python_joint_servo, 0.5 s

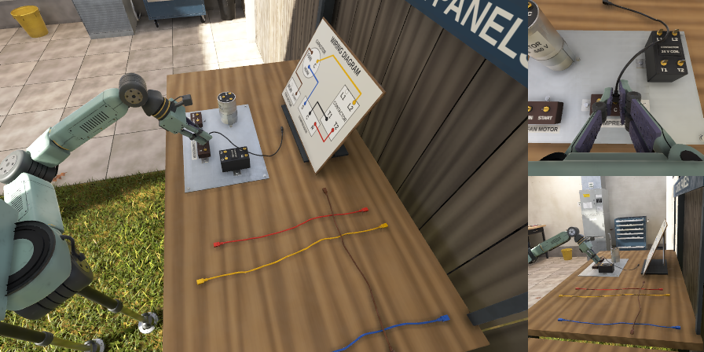R joints -109 83 68 111 82 76 10, 620 350 907, 59 -12 -80, -20 -98 0, 10. Torso joints 572. Base. Camera 539 -325 1522, 25 57 -79, 91 -41 -1
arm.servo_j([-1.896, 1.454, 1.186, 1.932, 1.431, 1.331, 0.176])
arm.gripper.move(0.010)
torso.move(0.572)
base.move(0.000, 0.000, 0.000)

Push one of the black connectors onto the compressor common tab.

arm.servo_j([-1.840, 1.550, 1.207, 1.872, 1.399, 1.441, 0.153])
arm.gripper.move(0.000)
